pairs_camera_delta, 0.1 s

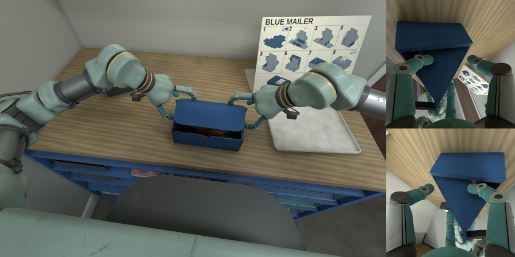R 162 -63 577, -44 11 89, -71 57 -41, 74, tips 0 -45 147, 39 23 146, -40 22 146. L -40 -88 595, 55 23 81, -46 -72 52, 76, tips 0 45 147, 39 -24 147, -41 -23 147. Base. Head 7 55. Camera 1430, 0 -57 -82

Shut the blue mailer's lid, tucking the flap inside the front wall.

R: position x=+0 y=+0 z=+0 rotation rx=-0.6 ry=+0.3 rz=+0.1 grip=+1 thumb thumb_x=+0 thumb_y=-3 thumb_z=+0 index index_x=+1 index_y=+3 index_z=+1 middle middle_x=+1 middle_y=+2 middle_z=+1 | L: position x=+0 y=+1 z=+0 rotation rx=-0.3 ry=-0.3 rz=+0.3 grip=-1 thumb thumb_x=+0 thumb_y=+2 thumb_z=+0 index index_x=+1 index_y=-2 index_z=+0 middle middle_x=+2 middle_y=-2 middle_z=+0 | base forward=+0 left=+0 turn_left=+0.0 | head pan=+0.1 tilt=-0.1
